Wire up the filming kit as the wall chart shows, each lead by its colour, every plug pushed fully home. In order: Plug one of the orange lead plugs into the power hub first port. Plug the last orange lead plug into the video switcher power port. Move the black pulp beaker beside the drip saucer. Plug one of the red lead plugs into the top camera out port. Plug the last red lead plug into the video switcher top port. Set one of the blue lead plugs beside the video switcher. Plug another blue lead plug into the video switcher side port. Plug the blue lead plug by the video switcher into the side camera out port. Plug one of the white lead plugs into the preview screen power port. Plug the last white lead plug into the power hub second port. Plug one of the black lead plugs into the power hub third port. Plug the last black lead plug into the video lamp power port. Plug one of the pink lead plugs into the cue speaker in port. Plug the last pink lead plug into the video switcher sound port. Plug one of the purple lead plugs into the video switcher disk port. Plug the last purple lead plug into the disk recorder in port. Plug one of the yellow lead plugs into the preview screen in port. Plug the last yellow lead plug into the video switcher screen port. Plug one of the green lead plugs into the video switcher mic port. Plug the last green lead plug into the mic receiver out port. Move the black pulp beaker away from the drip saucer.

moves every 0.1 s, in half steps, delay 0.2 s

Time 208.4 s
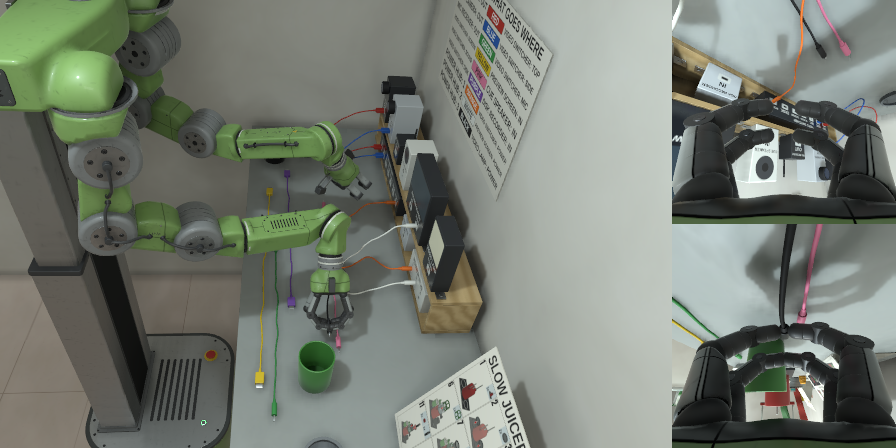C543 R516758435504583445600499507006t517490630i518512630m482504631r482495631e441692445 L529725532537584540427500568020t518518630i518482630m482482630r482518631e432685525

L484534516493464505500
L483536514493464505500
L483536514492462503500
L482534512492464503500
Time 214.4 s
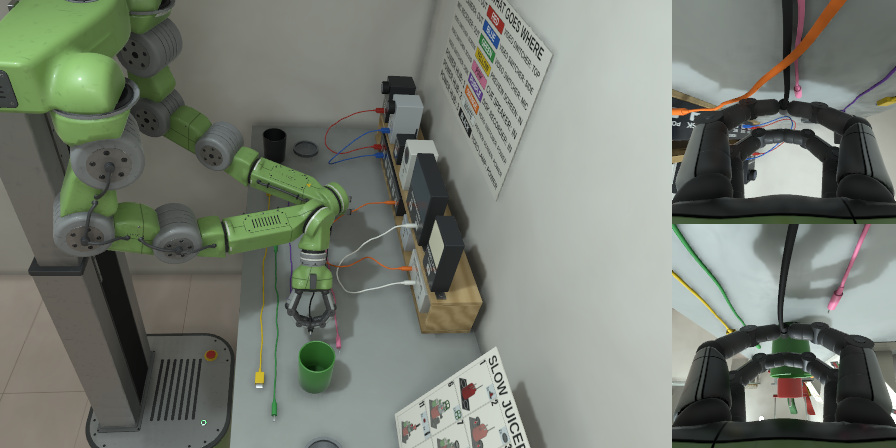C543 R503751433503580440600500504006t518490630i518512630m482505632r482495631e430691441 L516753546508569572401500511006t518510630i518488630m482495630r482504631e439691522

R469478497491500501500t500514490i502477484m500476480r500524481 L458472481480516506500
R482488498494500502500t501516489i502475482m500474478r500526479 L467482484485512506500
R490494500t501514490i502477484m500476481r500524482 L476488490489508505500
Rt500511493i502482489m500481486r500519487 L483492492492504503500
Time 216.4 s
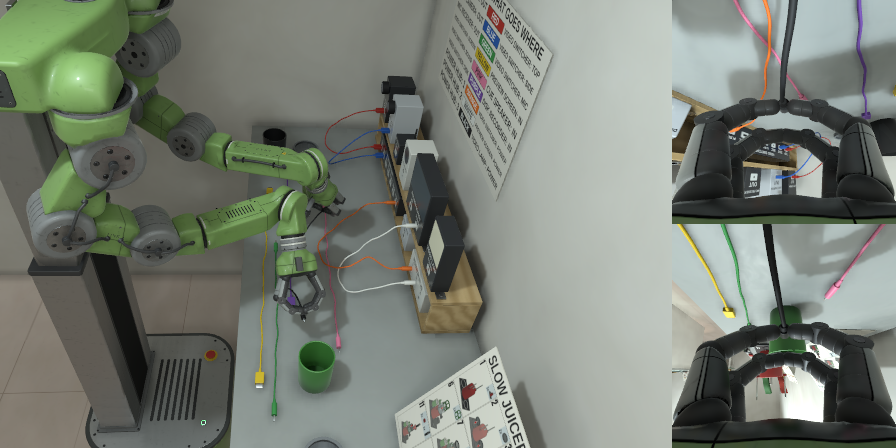C543 R503744437525572435595496532006t518489630i518512630m482505632r482494631e420692439 L517746533526586543415499553005t519510630i518488630m482495631r482504631e427690526

R546506522500462493500t500512492i502482488m500480485r500520486 L559508477496534501500t499488492i501519488r500479485
R546508522500462493500i502481487m500479484r500520485 L550508481496528501500
R546508522499462491500i502481487 L538504484497522499500
R546508522500460493500i502481488 L524502489498516501500
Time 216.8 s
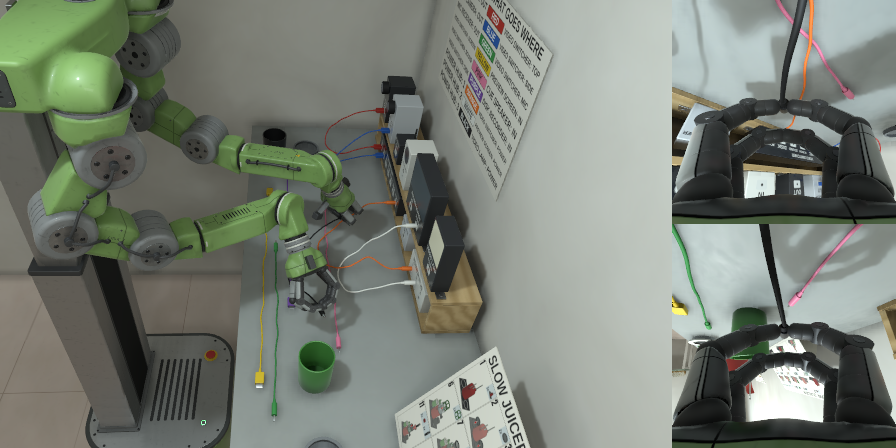C543 R512746441542570442584493553006t518490630i518512630m482505631r482495631e419694439 L529748528533588534429499571005t519510630i518488630m482495631r482505631e433690525

R546506524502460492500i502481488 L514500493500510500500
R546508524502462492500i502481488
R547508523502462492500i502481488
R549508522502462492500i502481488 L498498501499500498500
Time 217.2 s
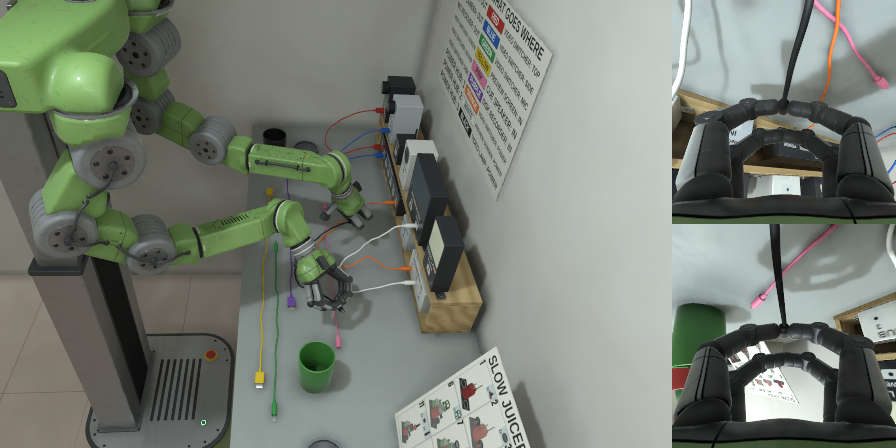C543 R524748447561567458564489576006t519490630i518512630m482505631r482495631e418697438 L535749526536588529438499579005t518510630i518488631m482495631r482505631e437690525

R550508524504462492500i502481488
R550512524504460492500i502481488
R553512524504460492500i502481487
R555512523504462495500i502481487
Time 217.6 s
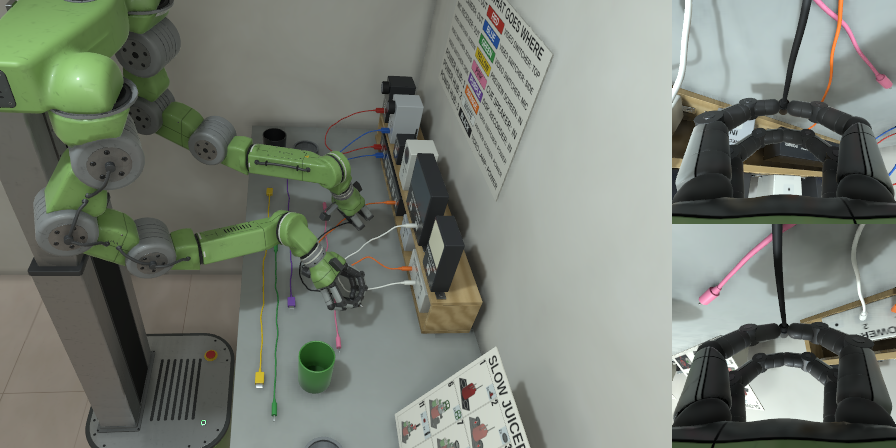C543 R534750452572565475544486589006t519490630i518512631m482505631r482495631e419698437 L536749526537588529438500579006t518510630i518488631m482495631r482505631e437690525

R556512525505462494500i502481487
R557514524505462494500i502481488
R561514522505464494500i502481488
R558516518505470497500i502481487
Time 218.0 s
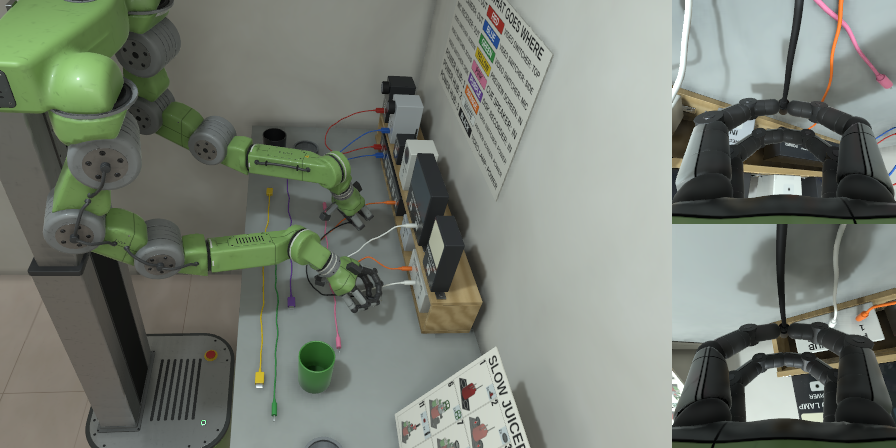C543 R546753458579562497517483597006t519490630i518512631m482505631r482495631e424699438 L536749526537588529438500579006t518510630i518488631m482495631r482505631e437690525

R553516514505478497500i503481487
R537512508503486498500i503481487
R522506504i503481487
R508502502i503481487 L497498499
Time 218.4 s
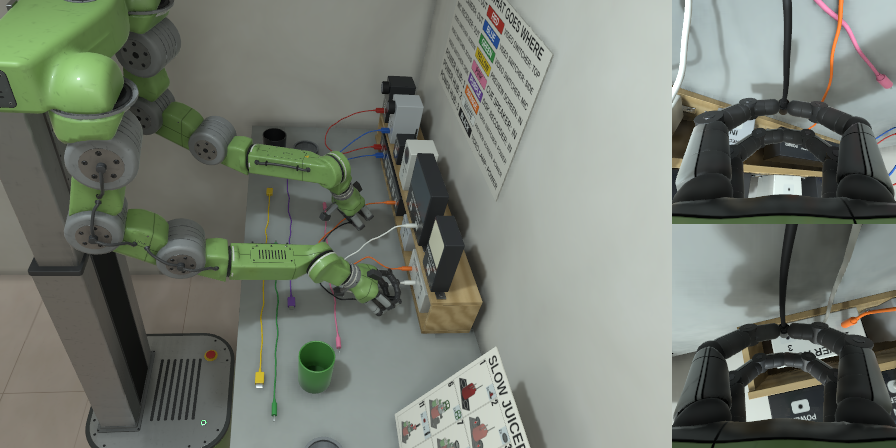C543 R559756462579559516495480598006t519490630i518512631m482505631r482495631e436699439 L536749526537588529438500579006t518510630i518488631m482495631r482505631e437690525

Rt499509494i503486491m500484489r500516490
Rt499505497i503491495m500489494r500511494
Rt500505497i503491495 Li501519487m500521486
Ri503491495m500489493
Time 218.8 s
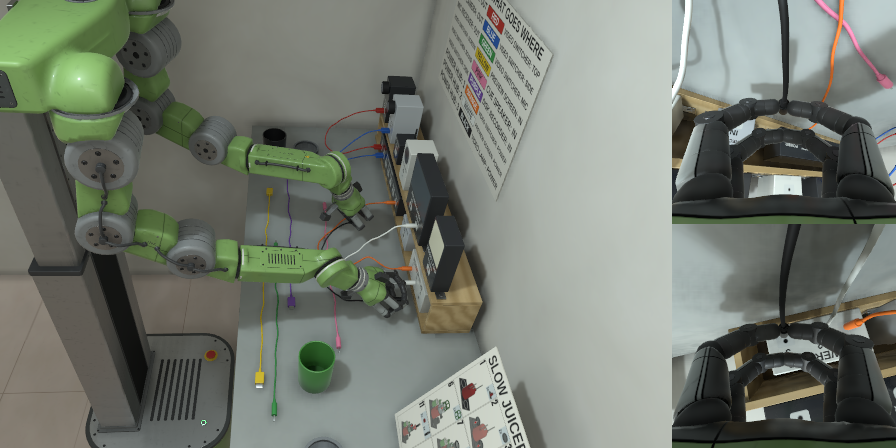C543 R562758463579559519493479598006t518490630i518512631m482505631r482495631e440699439 L536749526537588529438500579006t518510630i518488631m482495631r482505631e437690525

Ri503491495
Ri503491495
Ri503491495 Li501519487
Rt500507496i503490493m500487491r500512492 Li501519487
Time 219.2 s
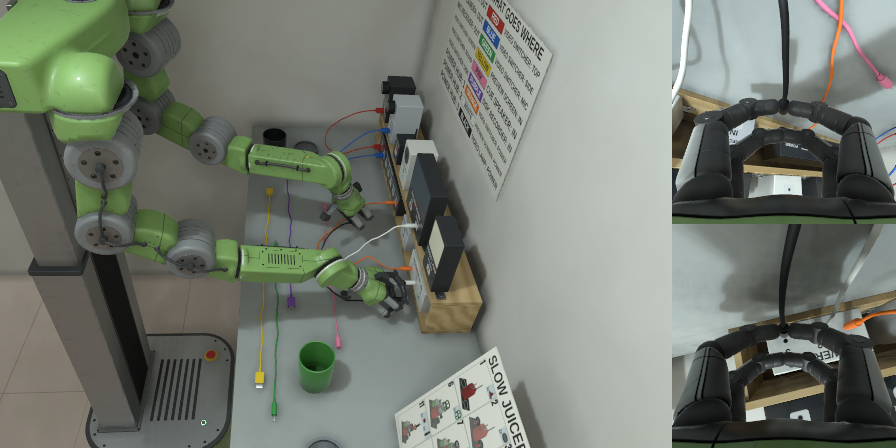C543 R562758463579559519493479597006t518489630i518512631m482505632r482495631e440699439 L536749526537588529438500579006t518510630i518488631m482495631r482505631e437690525

R503496501t500508495i503488492m500485490r500514491 Li501519487
R511494502i503487492r500515490 Li501519487
R521492503t500509495i503486492m500484489 Li501519487
R524492503i503486492 Li501519487
R520494501i503486492 Li501519487
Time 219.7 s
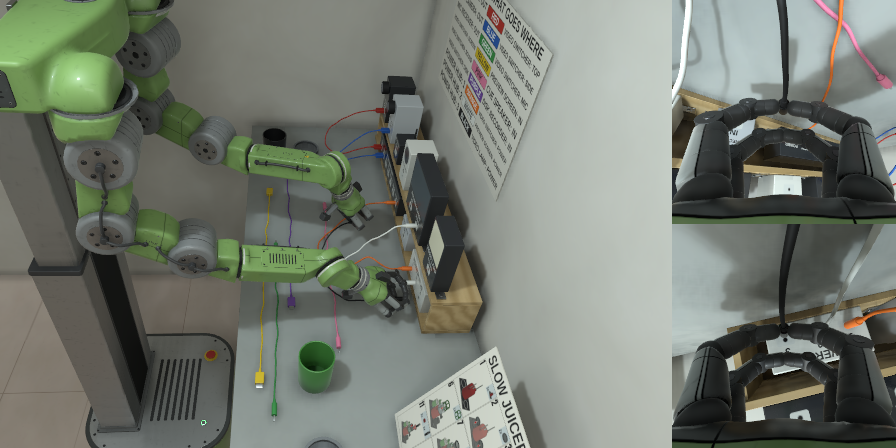C543 R564757463579559519493479597006t518489630i518512631m482505632r482495631e442698439 L536749526537588529438500579006t518510630i518488631m482495631r482505631e437690525

R510496500i503486492 Li501519487
R503498501i503486492 Li501519487
Ri503486492 Li501519487
R497498499i503486492 Li501519487
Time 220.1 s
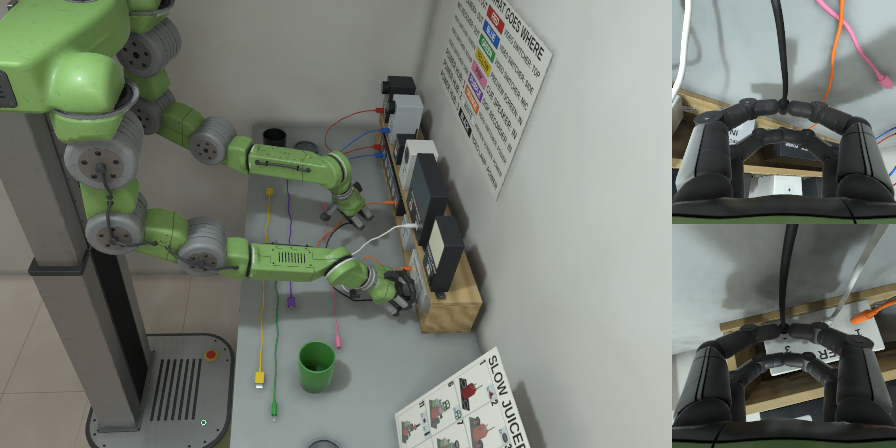C543 R568756463579559519493479597006t518490631i518512631m482505632r482495631e445697440 L536749526537588529438500579006t518510630i518488631m482495631r482505631e437690525

Ri503486491 Li501519487
Ri503486491 Li501519487
R498498501500498500500i503486492 Li501519487
Ri503486492 Li502519487
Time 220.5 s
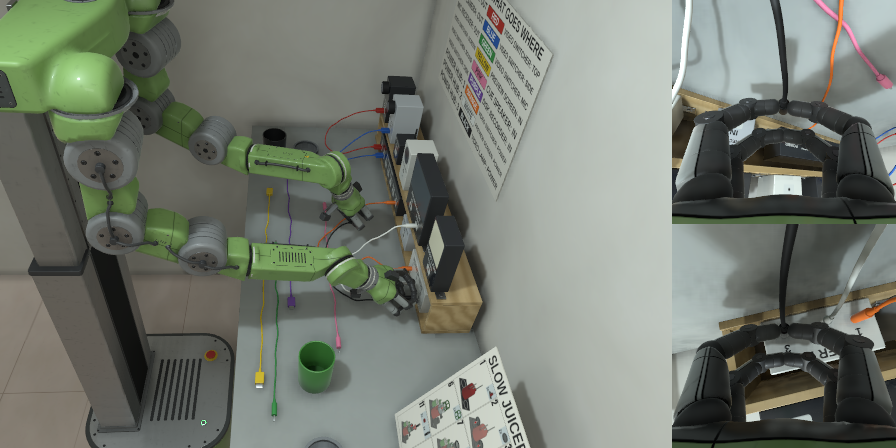C543 R568756463579559519493479597006t518490631i518512631m482505632r482495631e446697440 L536749526537588529438500579006t518510630i518488631m482495631r482505631e437690525

Ri503486491 Li502519487
Ri503486491 Li502519487
R502498499i503486492 Li502519487
R506498498i503486492 Li502519487
R507498500i503486491 Li502519487
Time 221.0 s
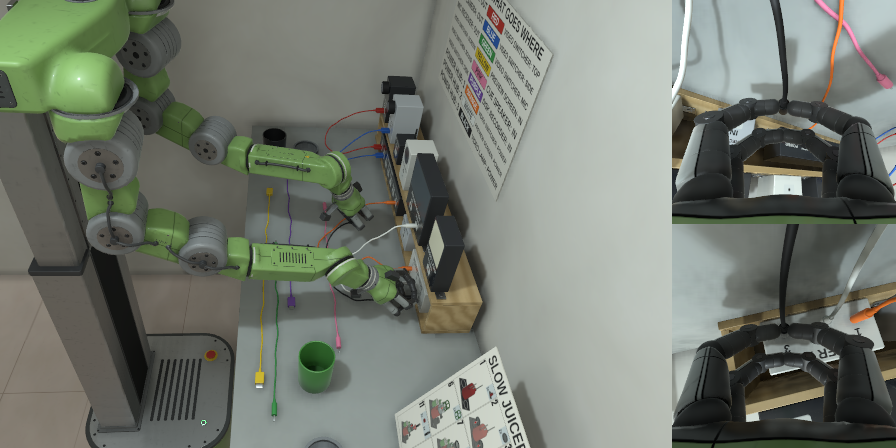C543 R568756464579559519492479597006t518490631i518512631m482505632r482495631e446697440 L536749526537588529438500579006t518510630i518488631m482495631r482505631e437690525

R507498500i503486491 Li502519487
R507498500i503486492 Li502519487
R507496500501502497500t500509494i503485490m500483488r500517489 Li502519487
R507496500500504486500t500511493i503482488m500480486r500519487 Li502519487
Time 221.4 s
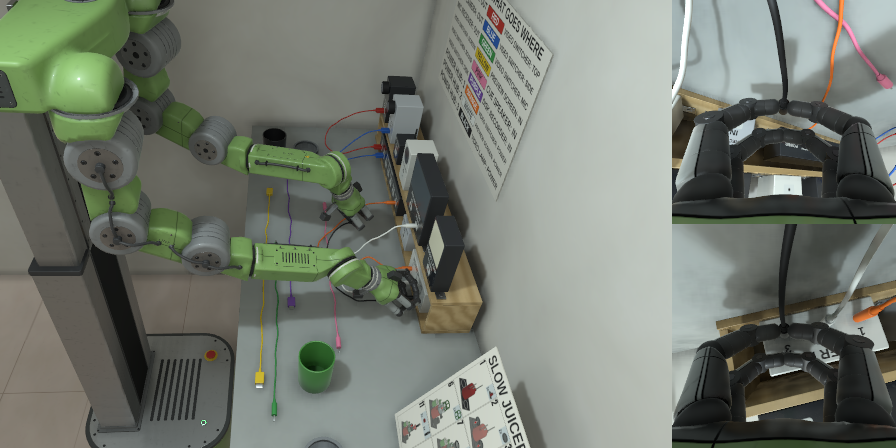C543 R570756463578559519492479597006t518490631i518512631m482505632r482495631e448697440 L536749526537588529438500579006t518510630i518488631m482495631r482505631e437690525

R503496501502506474500t500513491i503480486m500478483r500521484 Li502519487
R502494499502508467500t500514490i503477484m500476481r500524482 Li502519487
R502490499502506467500t500516489i503475482m500474478r500526479 Li502519487
R504490502503502479500t500517488i503473480m500472476r500528477 Li502519487
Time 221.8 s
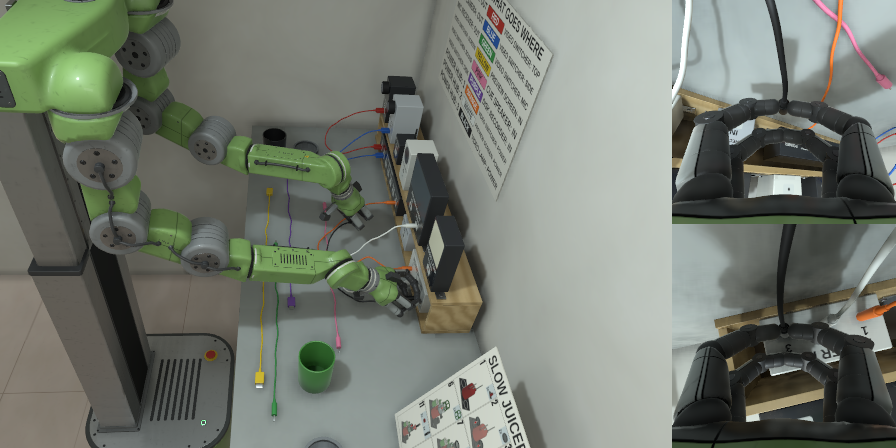C543 R571756463585550517492479598006t518490630i518512630m482505631r482495631e445700440 L535749526537588529438500579006t518510630i518488631m482495631r482505631e437690525

R508490502i503473480 Li502519487
Ri503473479 Li502519487
Ri503473479 Li502519487
Ri503473479 Li502519487
